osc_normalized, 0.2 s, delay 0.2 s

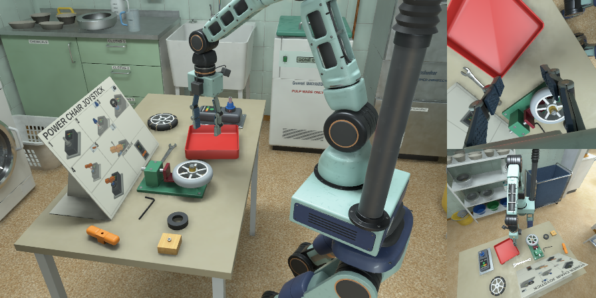R 487 -2 143, 1 0 -100, -100 1 -1, 74. Base. Camera -188 846 712, 50 -69 -52, -82 -58 -2

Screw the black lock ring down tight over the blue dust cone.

[-0.109, 0.287, 0.003, -0.001, 0.004, 0.050, -0.07, 0.000, 0.000, 0.000]
